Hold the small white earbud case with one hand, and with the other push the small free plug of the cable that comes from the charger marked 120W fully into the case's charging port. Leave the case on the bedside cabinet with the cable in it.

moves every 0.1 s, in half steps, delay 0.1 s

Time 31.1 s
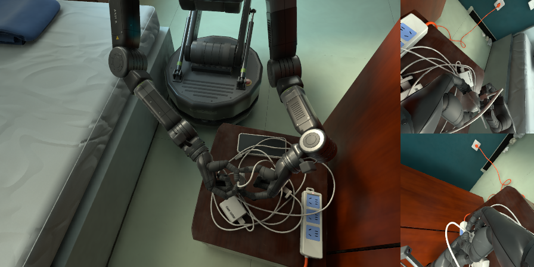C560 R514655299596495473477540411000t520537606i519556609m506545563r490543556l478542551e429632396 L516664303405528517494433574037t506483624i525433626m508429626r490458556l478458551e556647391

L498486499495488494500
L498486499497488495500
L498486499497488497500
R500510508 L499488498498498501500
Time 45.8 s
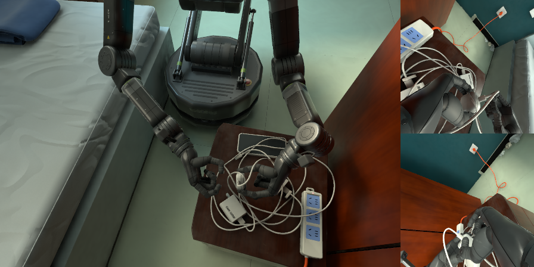C560 R501654302596496472476541412014t517526607i518568608m506543573r490541564l478540558e419634400 L516663302406532511487436576036t506484624i528435627m507430627r490457556l478458551e560648394

R426456524l501500501e422482519 L511496491487516473500
R431456522r500499501e425474514 L513498491486518471500
R449466516 L510498493486518471500
R466478511l500499501 L510498493486516471500
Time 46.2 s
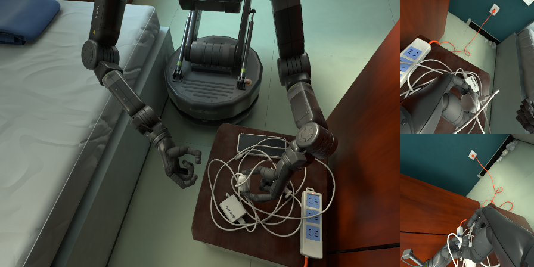C560 R486646307596496472476541412014t517526607i518568608m506544574r490540566l479540559e404633406 L519664300416552518485447584036t506484624i528435627m507430627r490457556l478458551e564645390

R485486508 L509498492486516471500
R496492505 L509496490486518471500
L509496492486518471500
L510498493486518471500
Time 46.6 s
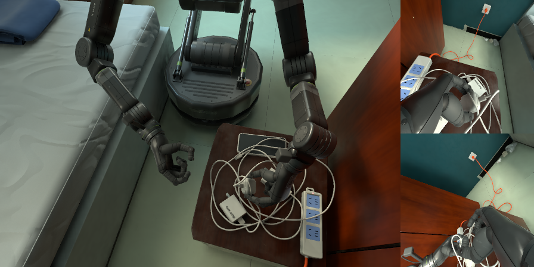C560 R483644308596496473477541412014t517526607i518568608m506544574r490540566l478539560e399631408 L521665298432570521487460591036t506484624i528435627m507430627r490457556l478458551e567642387

L510498493486518471500
L508498494486516471500
L508498494486516471500
L508498494484518470500
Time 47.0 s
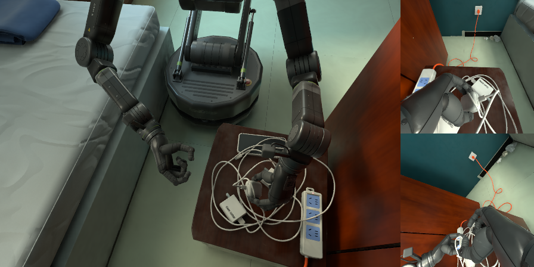C560 R483644308596496473477541412014t517526607i518568608m506544574r490540566l478539560e399631408 L524666296451585519491473596036t506484624i528435627m507430627r490457556l478458551e569639384

L508500494486518471500
L508500494486518471500
L509500492486518471500
L508500494486516471500
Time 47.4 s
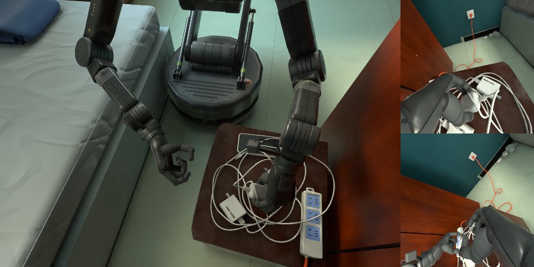C560 R483644308596496473477541412014t517526607i518568608m506544574r490540566l478539560e399631408 L527667294473595514500485599036t506484624i528435627m507430627r490457556l478458551e571637382

L508500494486516471500
L507500496486518471500
L509502496486518471500
L507502496485518473500
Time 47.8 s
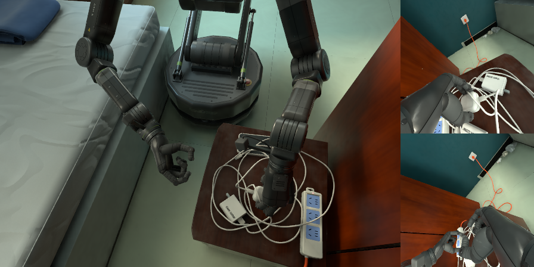C560 R483644308596496473477541412014t517526607i518568608m506544574r490540566l478539560e399631408 L530668292496600506511495599036t506484624i528435627m507430627r490457556l478458551e572636381

L507504496485516473500
L507508496487516473500
L507522498490512478500
L504534499494508486500
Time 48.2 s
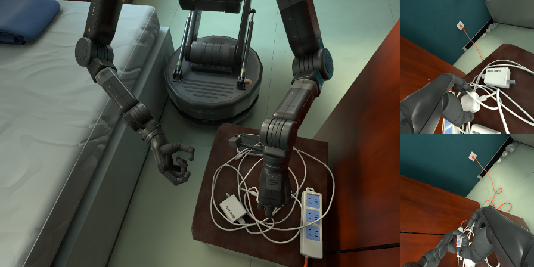C560 R483644308596496473477541412014t517526607i518568608m506544574r490540566l478539560e399631408 L532670291515599494522502597036t506484624i528435627m507430627r490457556l478458551e574635382

L502544501496504493500
L500542500
L499536502
L499524502
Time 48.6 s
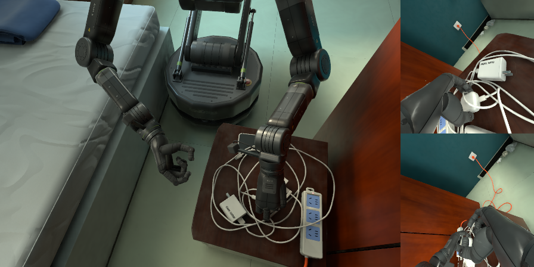C560 R483644308596496473477541412014t517526607i518568608m506544574r490540566l478539560e399631408 L533680290520598492525503597036t506484624i528435627m507430627r490457556l478458551e573637384

L499514502
L498508501
L499506502
hold
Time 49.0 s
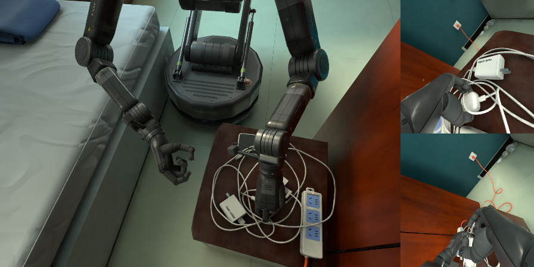C560 R483644308596496473477541412014t517526607i518568608m506544574r490540566l478539560e399631408 L533682290519598491525504597036t506484624i527436627m507430627r490457556l478458551e572638385

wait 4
R500496500
R499498498
hold
hold
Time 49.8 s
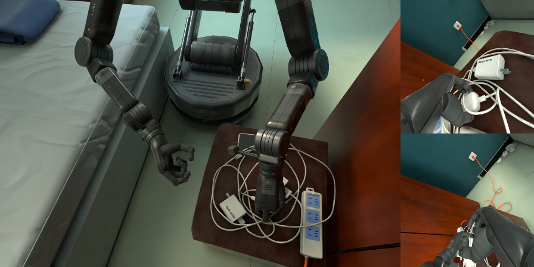C560 R483645308596496473477541412014t517526607i518568608m506544574r490540566l478539560e399630407 L533682290519598491525504597036t506485624i527436627m507431627r490457556l478458551e572638385

hold
Lt512456487i493522492m499523490
Lt511464492i495515495m499517493r500501502l500501501
Lt510484499i497498499m499502497r500501504l501502505
L501506502t509499500i499488499m499491498r500503507l501503506
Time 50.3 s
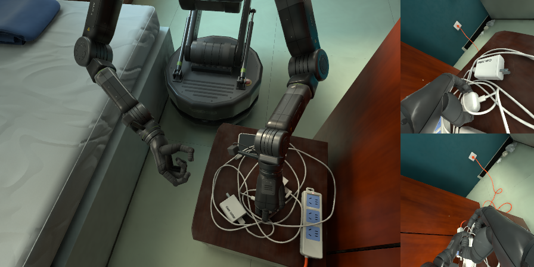C560 R483645308596496473477541412014t517526607i518568608m506544574r490540566l478539560e399630407 L533682290519598491525504597037t506485624i526436627m508431627r490457556l478458551e572638385

Lt508500500i499486499m499489499r500502508l501502506
Lt506501499i499486499m500489499r500501505l500501504
Li498488499m500492499r500500502
Lt504501500i498491499r500500501l500500502
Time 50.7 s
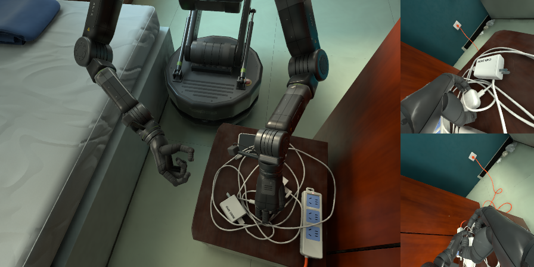C560 R483645307596496473477541412014t517526607i518568608m506544574r490540566l478539560e399630407 L533683290519598491525504597048t513485624i525423625m506421625r490460565l479461558e572638385

Lm500498500
Lt504500500i499498500
Lt504500501m500502501
Lt505500501i500501501m500503501
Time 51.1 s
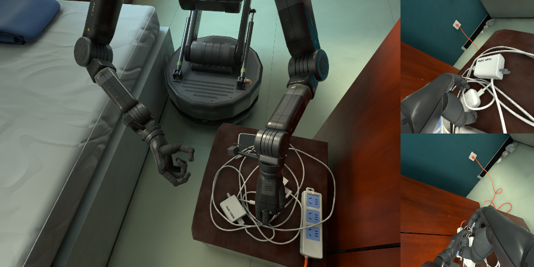C560 R483645307596496473477541412014t517526607i518568608m506544574r490540566l478539560e399630407 L533683290520598491525503597055t514486624i523416624m506416625r490460566l479461560e572638385

Li500502501m500504501
L499496504m500504500
L499490504i500501500
L499478502i500501500m500503499
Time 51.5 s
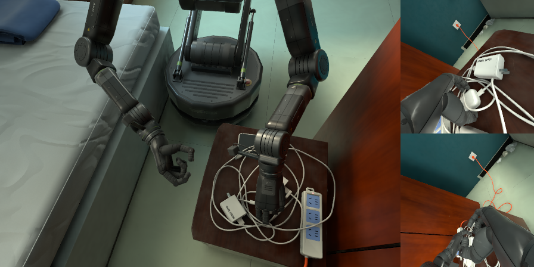C560 R483645307596496473477541412014t517526607i518568608m506544574r490540566l478539560e399630407 L533683290520598492525503597051t517486625i523419625m506419626r490460566l479461560e572638384

L498464499t499504500i501497500m501499499
L498450501498502501500t497505500i501494501m501496500
L499444504495504503500t496503500i501495500m501497500
L499434504491506504500t497506500i500490500m500493500
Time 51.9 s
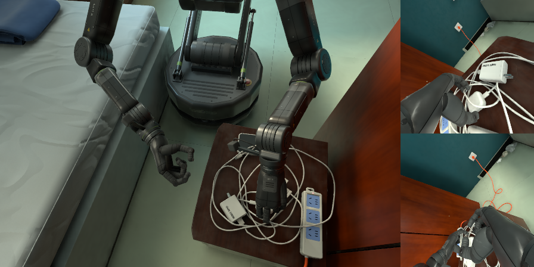C560 R483645307596496473477541412014t517526607i518568608m506544574r490540566l478539560e399630407 L533675290519598490526505596058t517489625i524417626m507417625r490460566l479461560e573637384

L494432505487508502500t499503500i500493500m500496500
L494442505489506501500t500508500i500488499m500490500
L497460503493504502500t500508499i500488498m500489499
L498478501m500490499
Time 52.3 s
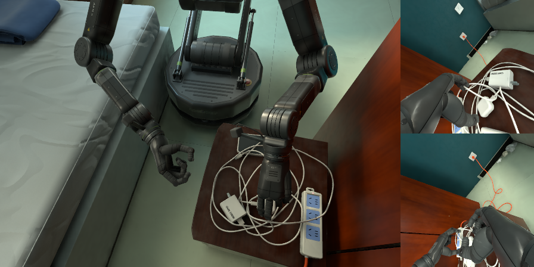C560 R483645307596496473477541412014t517526607i518568608m506544574r490540566l478539560e399630407 L532662291516597482530512595072t515495625i524407626m507408625r490460566l479461560e577635384

Lt500504500i499494499m500497500
Lt500502500m500502501
Li499500500m500504500
Li500502500m500504500
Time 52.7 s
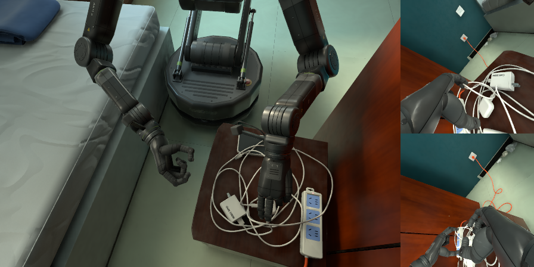C560 R483645307596496473477541412014t517526607i518568608m506544574r490540566l478539560e399630407 L532661291515597481530513594085t515501624i524400624m506403625r490460566l479461560e578635384

Li500503501m500504500
Li500503501
Li500503501
Li500503500
hold
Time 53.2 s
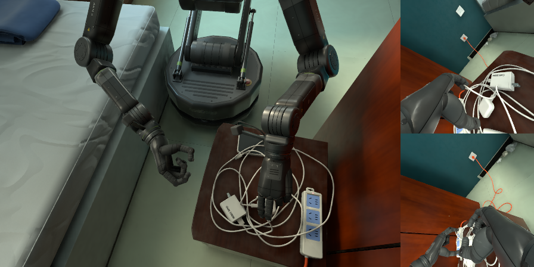C560 R483645307596496473477541412014t517526607i518568608m506544574r490540566l478539560e399630407 L532661291515597481530513594080t515501624i524404625m506407625r490460566l479461560e578635384

Li500502500m500499500
Li500501500m500498500
Lt510494502i500495499m500496500r500500501
Lt539473498i501479493m500483500r500502510l500501503
Lt556446483i502466485m499463494r497482543l498496524
Lt546425463i502462478m498455486r492434552l489466543
Lt508421453i501476484m498463482r492400523l484428531
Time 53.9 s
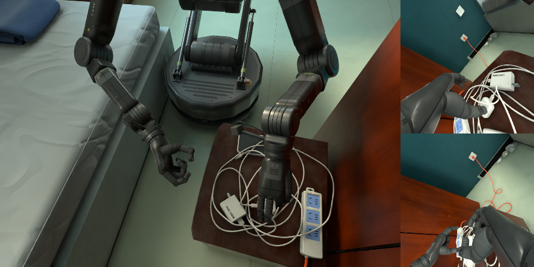C560 R483645307596496473477541412014t517526607i518568608m506544574r490540566l478539560e399630407 L532661291515597481530513594075t552478623i525386619m506389625r490462581l477463566e578635384

Lt487445464i501488490r494413490l485422502
Lt482471480i501493493m500490491r500463486l489456489
L499496502498500499500t490492496i501497497m500499499r501492494
Lt494504507i502508507m500538519r502515510l499502502
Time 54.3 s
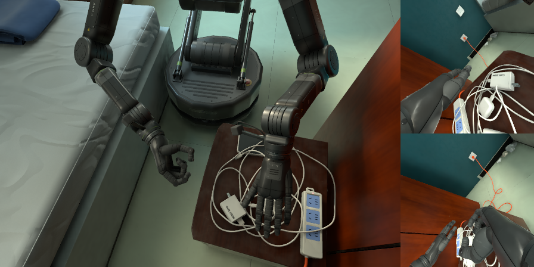C560 R483645307596496473477541412014t517526607i518568608m506544574r490540566l478539560e399630407 L532661291515597481530513594029t562400576i526361602m504352607r482362604l463385592e578635384

Lt491513515i502517514m500592507r504567512l503533513
Lt482519517i502526519m501603463r507597478l512571495
Lt480516512i501522513m501569442r506580446l515573466
Lt484511505r504535443l506544451
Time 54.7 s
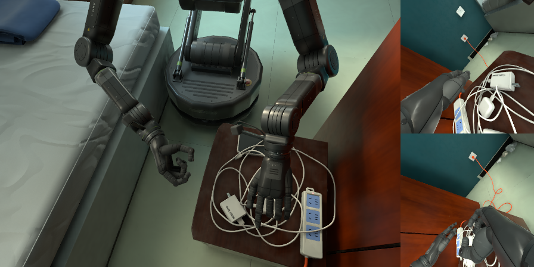C560 R483645307596496473477541412014t517526607i518568608m506544574r490540566l478539560e399630407 L532661291515597481530514594000t550410589i529375613m505439614r487428617l472419604e578635384

Lt491504500i500507503
Lt497503501m500500493
Lt499503501m500499495r500499497l502499496
Lm500498496
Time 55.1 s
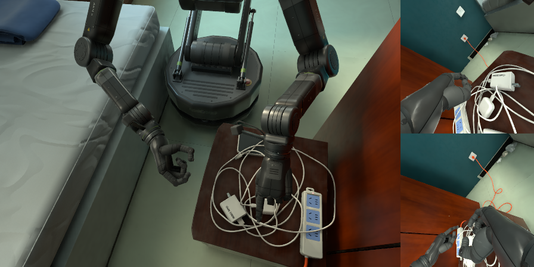C560 R483645307596496473477541412014t517526607i518568608m506544574r490540566l478539560e399630407 L532661291515597481530514594000t533419593i529390621m505461568r490463560l477463556e578635384

Lt500502500
hold
hold
hold
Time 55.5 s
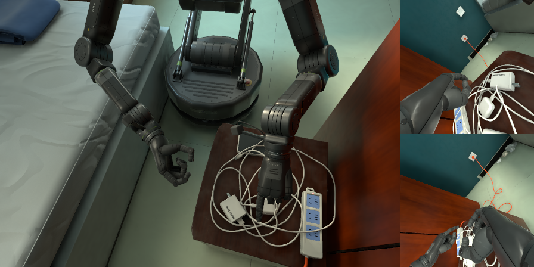C560 R483645307596496473477541412014t517526607i518568608m506544574r490540566l478539560e399630407 L532661291515597481530514594000t533422594i529390622m505459564r490462559l478463554e578635384

hold
hold
hold
hold
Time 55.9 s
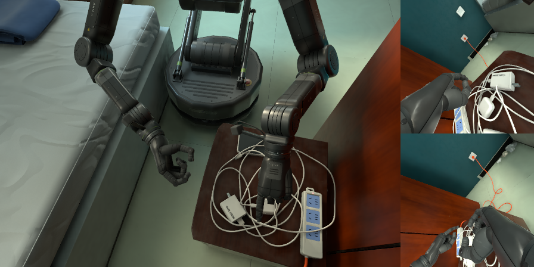C560 R483645307596496473477541412014t517526607i518568608m506544574r490540566l478539560e399630407 L532661291515597481530514594000t533422594i529390622m505459564r490462559l479463554e578635384

hold
hold
hold
hold
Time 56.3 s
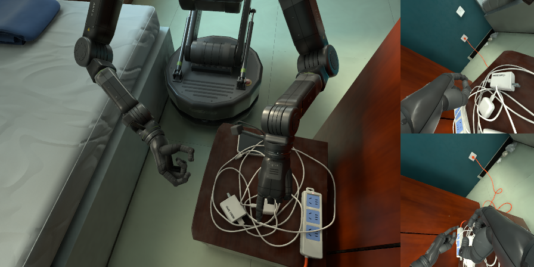C560 R483645307596496473477541412014t517526607i518568608m506544574r490540566l478539560e399630407 L532661291515597481530514594000t533422594i529390622m505459564r490462559l479463554e578635384

done
